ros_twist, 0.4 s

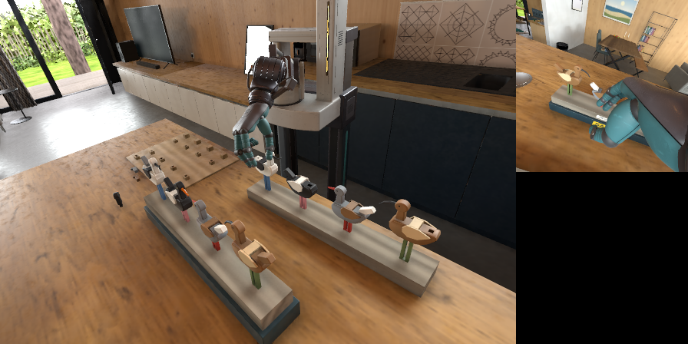R 665 383 1190, 16 37 -91, 98 -19 9, 38, tips 15 21 122, 24 73 123, 6 74 123, -8 31 78, -18 32 70. Base. Camera 1095 802 1541, -59 -59 -54, -65 75 -11

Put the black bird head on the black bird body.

twist: {linear: {x: 0.074, y: -0.234, z: 0.021}, angular: {x: 0.15, y: 0.01, z: -0.10}}
gripper: {position: 0.038}
thumb: {thumb_x: 0.000, thumb_y: 0.000, thumb_z: 0.000}
index: {index_x: 0.000, index_y: 0.000, index_z: 0.000}
middle: {middle_x: 0.000, middle_y: 0.000, middle_z: 0.000}
ring: {ring_x: 0.000, ring_y: 0.000, ring_z: 0.000}
little: {little_x: 0.000, little_y: 0.000, little_z: 0.000}
cmd_vel: {linear: {x: 0.000, y: 0.000}, angular: {z: 0.000}}
